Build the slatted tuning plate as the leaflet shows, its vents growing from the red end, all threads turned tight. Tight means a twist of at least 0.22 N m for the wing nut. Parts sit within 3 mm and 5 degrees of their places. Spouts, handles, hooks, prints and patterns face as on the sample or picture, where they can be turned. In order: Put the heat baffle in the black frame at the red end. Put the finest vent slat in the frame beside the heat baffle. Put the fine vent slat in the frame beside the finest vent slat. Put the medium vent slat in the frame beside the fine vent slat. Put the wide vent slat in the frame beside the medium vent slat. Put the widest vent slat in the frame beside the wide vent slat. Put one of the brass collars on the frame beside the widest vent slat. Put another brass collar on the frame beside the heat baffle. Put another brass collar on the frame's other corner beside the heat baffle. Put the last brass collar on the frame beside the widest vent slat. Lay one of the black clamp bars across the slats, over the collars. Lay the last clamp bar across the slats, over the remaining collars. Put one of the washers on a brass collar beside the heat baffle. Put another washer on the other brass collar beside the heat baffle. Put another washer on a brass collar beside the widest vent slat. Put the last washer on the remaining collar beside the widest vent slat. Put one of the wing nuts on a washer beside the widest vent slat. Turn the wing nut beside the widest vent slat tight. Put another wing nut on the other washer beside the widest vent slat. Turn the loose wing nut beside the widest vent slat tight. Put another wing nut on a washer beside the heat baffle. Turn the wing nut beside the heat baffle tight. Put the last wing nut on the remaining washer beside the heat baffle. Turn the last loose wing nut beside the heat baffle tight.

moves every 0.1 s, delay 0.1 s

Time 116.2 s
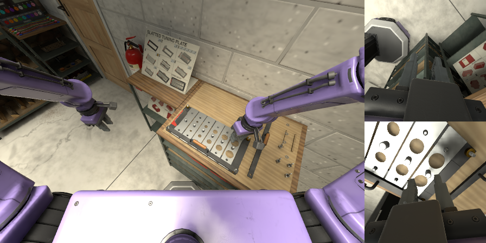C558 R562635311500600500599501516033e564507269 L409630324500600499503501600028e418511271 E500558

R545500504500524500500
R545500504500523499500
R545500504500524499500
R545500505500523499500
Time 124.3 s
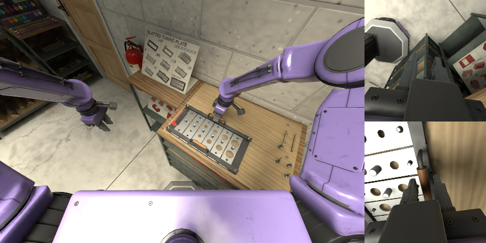C558 R546646347499600498557502582030e566527296 L409630324500600499503501600028e418511271 E500558

R500498500
R500492500
R502484500
R512475499500501500500
R525472498500502500500
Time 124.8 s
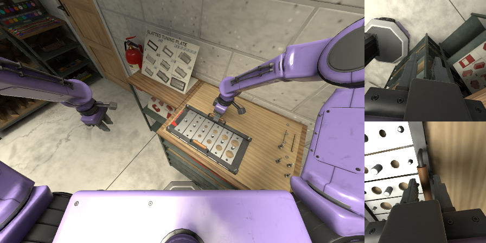C558 R547642347499600499557502582030e567525293 L409630324500600499503501600028e418511271 E500558

R544477499500503500500
R557487498500504500500
R567496498500504500500
R569500498500504500500
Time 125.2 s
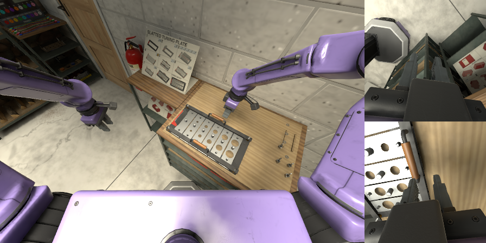C558 R559635347499600499559502580030e575522289 L409630324500600499503501600028e418511272 E500558

R569500498500504499500
R568500497500504499500
R568499498500504499500
R568500498500504499500
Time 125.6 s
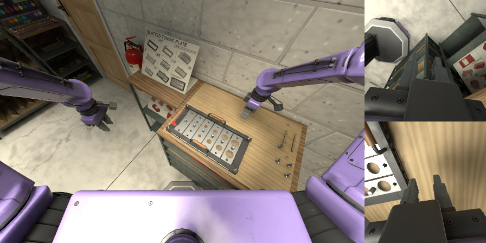C558 R586635346498600499564502577030e590524283 L409630324500600499503501600028e418511271 E500558

R569500498500504499500
R569500498501504499500e531515489
R569500498501505499500e530517489
R568500497500505499500
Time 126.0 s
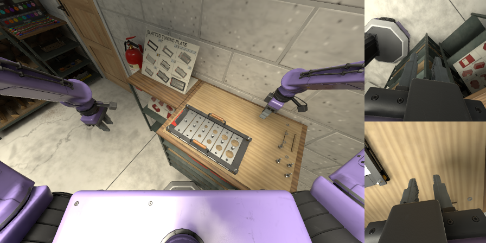C558 R611635345499600499568501574030e601529279 L409630324500600499503501600028e418511271 E500558

R568500497500505499500
R568500498500504499500
R568503498500504499500
R565508498500504499500
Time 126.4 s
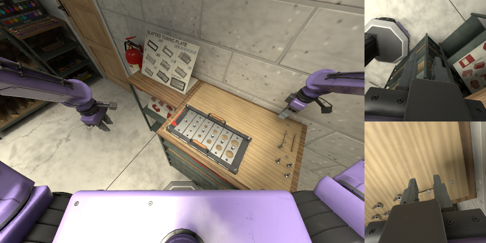C558 R632635345499600500571501570030e608535278 L409630324500600499503501600028e418511271 E500558

R552519499
R535529499501502499500
R517530500
R505524501
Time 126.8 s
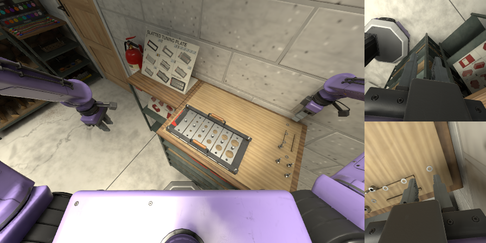C558 R652642344499600499574501567030e614549281 L409630324500600500503500600028e418511271 E500558

R500513502
R498506501
hold
hold
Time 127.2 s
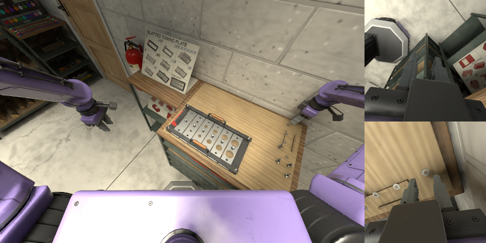C558 R653647344500600500574500567030e615551282 L409630324500600499503501600028e418511271 E500558

R500500500
R500501500
R500507500
R500515500
R500523500
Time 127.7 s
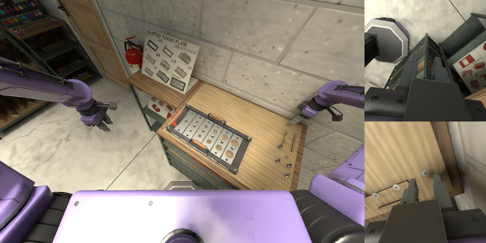C558 R653648344500600500574500567030e615552282 L409630324500600499503501600028e418511271 E500558

R501525500
R500522500
R500516500
R500508500
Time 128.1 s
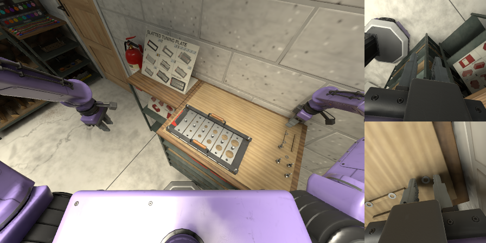C558 R653657344500600500574500567030e614557284 L409630324500600499503501600028e418511271 E500558

hold
R500501500
hold
R500501500500500500481
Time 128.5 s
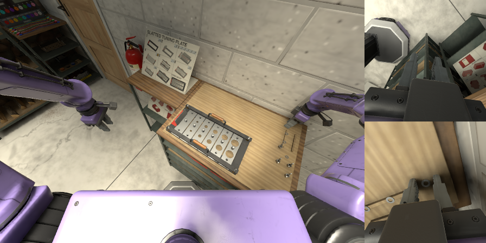C558 R653658344500600500574500567030e615558285 L409630324500600499503501600028e418511272 E500558

hold
hold
hold
R498497500
R495490501
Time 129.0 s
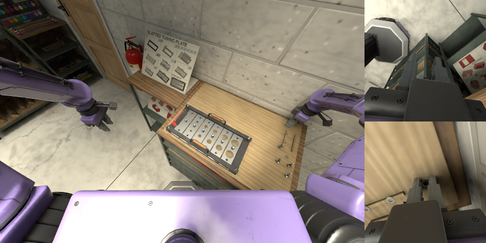C558 R653658344500600500574500567015e615558285 L409630324500600499503501600028e418511272 E500558

R485485504500502500500
R471483507500504500500
R455486509499506500500
R444489512499507500500
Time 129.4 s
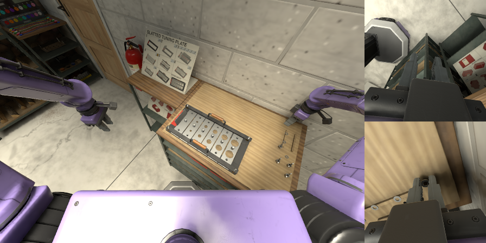C558 R647653346500600501576500565015e611550285 L409630324500600499503501600028e418511272 E500558

R437492513499507500500
R435494514500508500500
R435494513500508501500
R435493513500508501500e471482513
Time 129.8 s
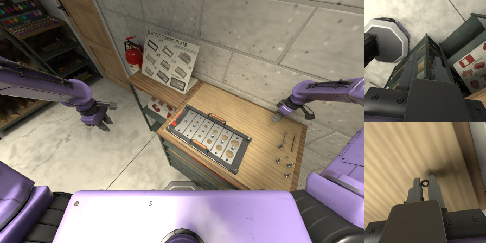C558 R625650350501600500582499557015e601541290 L409630324500600499503501600028e418511271 E500558

R435493514500508501500e469485513
R434493514500508500500e466486513
R434494514500508500500e463489514
R434493514500508500500
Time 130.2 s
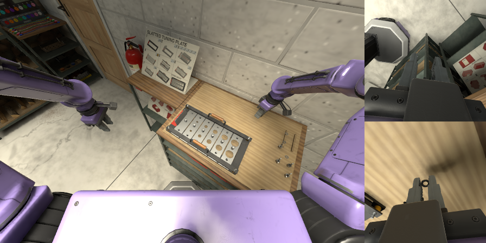C558 R605648354500600500587500550015e593537293 L409630324500600499503501600028e418511272 E500558

R435494514500508501500
R435494514500508501500
R435494513500508501500
R435493514500508500500
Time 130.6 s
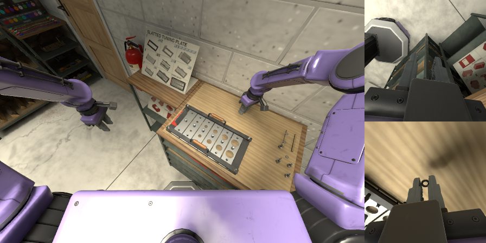C558 R579646360500600500592500540015e575534299 L409630324500600499503501600028e418511271 E500558

R435493514500508500500
R435494514500508500500
R435494514500508501500
R435494514500508501500
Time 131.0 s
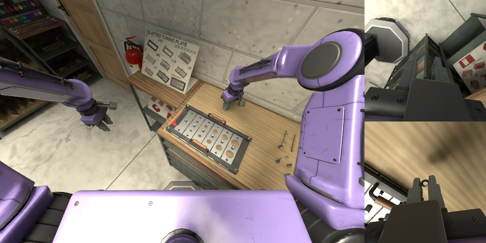C558 R555644365501600499595500530015e560534302 L409630324500600499503501600028e418511271 E500558

R435493514501508501500
R435494514501508500500
R435494514501508500500
R436494513500508500500
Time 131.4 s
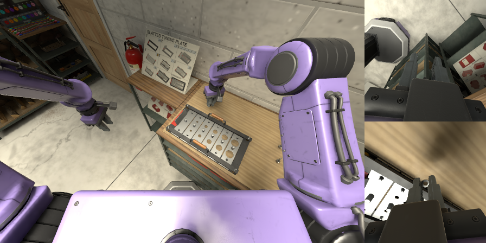C558 R532641370500600500598500521015e547539303 L409630324500600499503501600028e418511271 E500558

R439495512500508501500e475522506
R446496511500507501500e484524508
R459500509500505501500e492524508
R474506507501503500500e496521507
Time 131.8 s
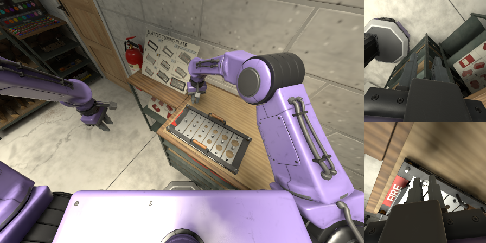C558 R511640374500600499599500511015e540547305 L409631324500600500503500600028e418511272 E500558

R486508503501502500500
R494506501
hold
hold
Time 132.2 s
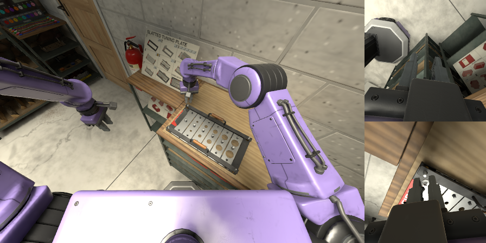C558 R506642375500600500600500509015e539551306 L409630324500600499503501600028e418511271 E500558

hold
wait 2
R501500501
hold
hold
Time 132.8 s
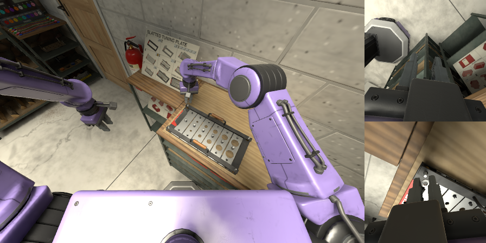C558 R506642375500600500600500509015e539551306 L409630324500600499503501600028e418511271 E500558

hold
R500505500
R500510499
R500514499
R500513499
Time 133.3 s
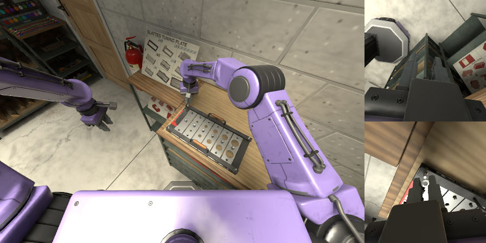C558 R506644375500600500600500509015e538553307 L409630324500600499503501600028e418511271 E500558

R500511500
R500509500
R500508500
R500508499
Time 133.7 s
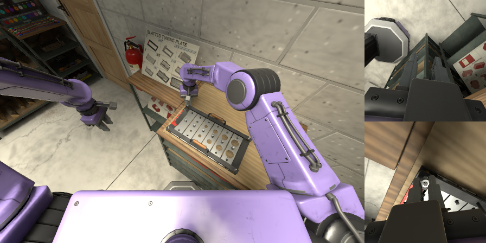C558 R506648375500600500600500509015e538555307 L409630324500600499503501600028e418511271 E500558

R500509500
R500509500
hold
hold
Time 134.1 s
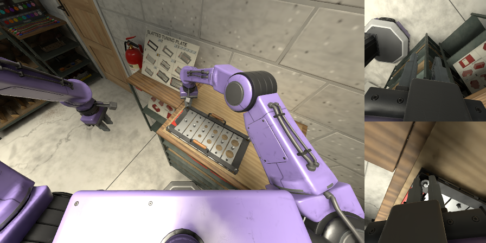C558 R506651375500600500600500509015e538557308 L409630324500600499503501600028e418511271 E500558

hold
R501500500500500500510
R500500500500500500509
hold
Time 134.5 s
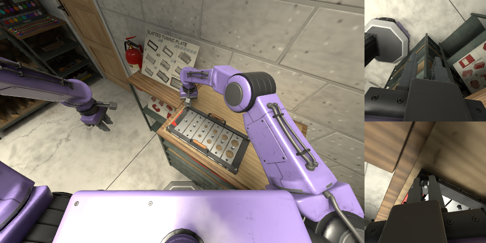C558 R506651375500600500600500509025e538557308 L409630324500600499503501600028e418511271 E500558

R500500500
R501498500
R501492499
R504485499500500500505
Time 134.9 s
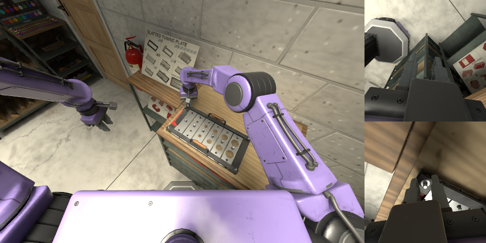C558 R506651375500600500600500509024e538556308 L409630324500600499503501600028e418511271 E500558

R514479495500502500500
R528477490499504500500
R544482485499507500500
R555489481499508500500
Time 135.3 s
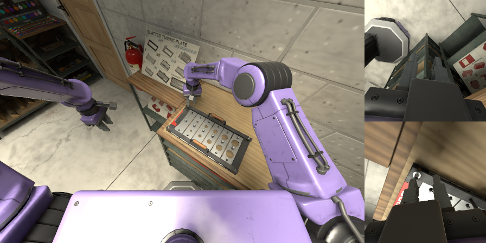C558 R514644372500600500600500505029e543546306 L409630324500600499503501600028e418511271 E500558

R561496479500509500500
R562499478500509500500
R561500478500509500500
R561500478499509500500
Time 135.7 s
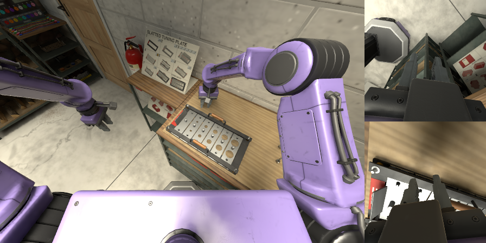C558 R533643366500600500600500495029e551537303 L409630324500600499503501600028e418511271 E500558

R562499479499509500500
R562500479499509500500
R562500479500509500500
R562500478500509500500
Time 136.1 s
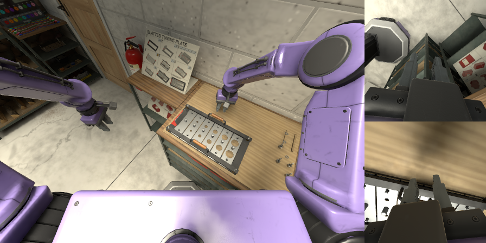C558 R558643357499600500599501483029e565529297 L409630324500600499503501600028e418511271 E500558

R561500479500509499500
R561500479500509499500e534493486
R561500479499509499500e534495485
R562500479499509500500e534497485
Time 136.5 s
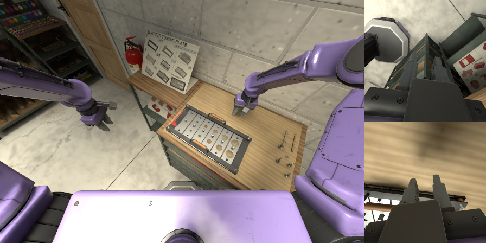C558 R577643351499600500596501473029e574527294 L409630324500600499503501600028e418511271 E500558

R562500478499509500500e531499484
R562500479500509500500
R561500479500509499500
R561500479500509499500
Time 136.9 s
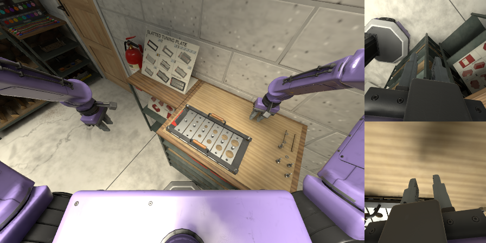C558 R601642343499600500592501462029e589526286 L409630324500600499503501600028e418511271 E500558

R561500479500509499500
R562500479500509500500
R562500479500509500500
R560500479500508500500
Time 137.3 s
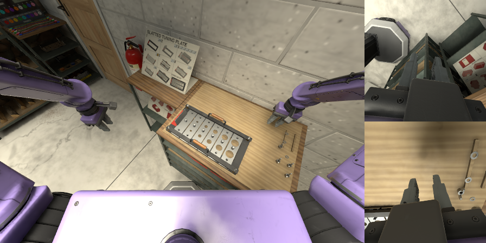C558 R623643335499600500587501452029e599529281 L409630324500600499503501600028e418511271 E500558

R554500481500508499500
R546501484500507499500
R533504489499505499500
R521507493
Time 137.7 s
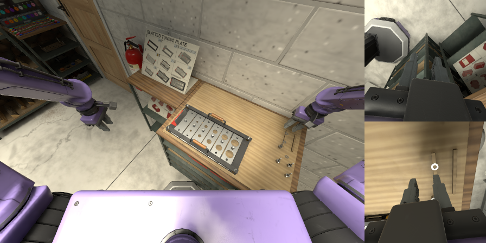C558 R639643330499600500583501445029e605531277 L409630324500600499503501600028e418511271 E500558

hold
R503504498500501500500
hold
hold
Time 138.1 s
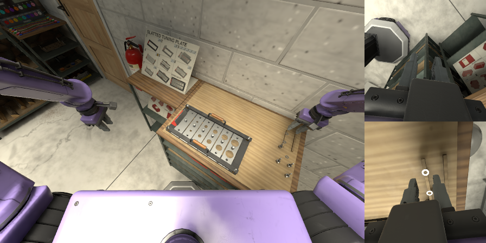C558 R643645328499600500582500443029e607534277 L409630324500600499503501600028e418511271 E500558

hold
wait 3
R499499501
hold
hold
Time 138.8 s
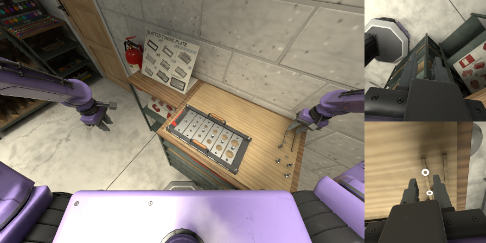C558 R643645328499600500582500443029e607534277 L409630324500600499503501600028e418511271 E500558

hold
R500505499
R500511499
R500518499500499499500
